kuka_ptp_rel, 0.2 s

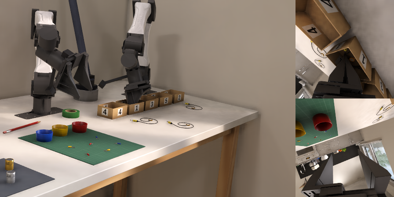R joints -41 -51 151 31 41 -23, 280 -334 125, 86 25 -43, -19 96 18, 75. L joints 63 10 121 32 111 101, 249 -20 15, 44 -8 -89, -58 73 -35, 0. Camera 1324 -1508 471, -54 81 -22, 81 57 9

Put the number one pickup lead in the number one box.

L: PTP_REL {A1 0.00, A2 -0.31, A3 0.00, A4 -0.96, A5 0.06, A6 0.06}
L: GRIP(12.0)
